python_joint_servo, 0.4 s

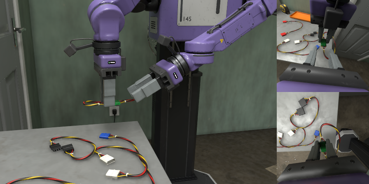R joints 126 -18 -39 109 -133 55 3, 446 -396 893, 0 -1 -100, -99 -14 0, 23. L joints 93 -17 57 66 14 -10 93, 442 -322 906, 4 -86 -50, -100 -5 0, 40. Torso joints 757. Camera 1122 -460 1115, -94 20 -28, 21 98 1
right.servo_j([2.193, -0.310, -0.676, 1.910, -2.326, 0.960, 0.053])
right.gripper.move(0.023)
left.servo_j([1.615, -0.288, 0.991, 1.159, 0.245, -0.167, 1.631])
left.gripper.move(0.040)
torso.move(0.757)

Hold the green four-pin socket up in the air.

right.servo_j([2.219, -0.304, -0.647, 1.921, -2.344, 0.935, 0.167])
right.gripper.move(0.000)
left.servo_j([1.597, -0.307, 0.987, 1.129, 0.244, -0.170, 1.629])
